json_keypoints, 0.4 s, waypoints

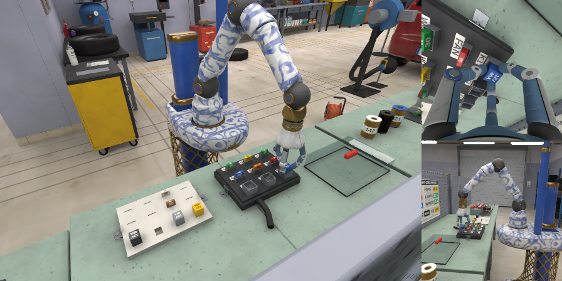R 491 78 930, 4 -2 -100, 100 1 4, 28, tips 0 -19 145, 20 11 146, -22 12 147. Base. Camera 916 -417 1450, -75 37 -56, 47 88 -4
{"arm": {"points": [485.6, 80.4, 1049.6, 467.1, 77.9, 928.6, 514.9, 78.5, 930.8], "thumb": [0.0, -18.5, 145.0], "index": [19.5, 11.5, 145.9], "middle": [-21.8, 11.5, 146.7]}, "base": [0.0, 0.0, 0.000]}

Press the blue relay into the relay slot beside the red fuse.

{"arm": {"points": [495.5, 78.0, 1068.0, 461.1, 78.1, 948.0, 529.8, 78.4, 948.0], "thumb": [0.0, -30.8, 146.1], "index": [30.3, 16.8, 146.0], "middle": [-29.5, 17.7, 145.8]}}
